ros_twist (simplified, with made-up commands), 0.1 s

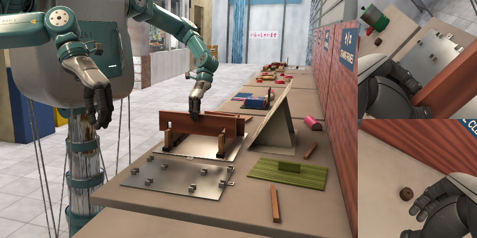R 489 -297 271, 0 0 -100, 99 -16 0, 25, tips 15 27 124, 21 67 125, 4 67 125. L 317 293 140, 1 0 -100, -33 94 0, 12, tips 15 -34 124, 21 -60 125, 4 -61 125. Base. Camera 1076 -742 456, -61 75 -25, 77 63 0

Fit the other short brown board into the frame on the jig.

right_twist: {linear: {x: 0.000, y: 0.000, z: 0.000}, angular: {x: 0.00, y: 0.00, z: 0.00}}
right_gripper: {position: 0.025}
right_thumb: {thumb_x: 0.000, thumb_y: 0.000, thumb_z: 0.000}
right_index: {index_x: 0.000, index_y: 0.000, index_z: 0.000}
right_middle: {middle_x: 0.000, middle_y: 0.000, middle_z: 0.000}
left_twist: {linear: {x: -0.004, y: 0.009, z: 0.086}, angular: {x: 0.00, y: 0.00, z: 0.00}}
left_gripper: {position: 0.015}
left_thumb: {thumb_x: -0.001, thumb_y: 0.021, thumb_z: 0.004}
left_index: {index_x: 0.002, index_y: -0.021, index_z: 0.004}
left_middle: {middle_x: -0.001, middle_y: -0.019, middle_z: 0.003}
cmd_vel: {linear: {x: 0.000, y: 0.000}, angular: {z: 0.00}}
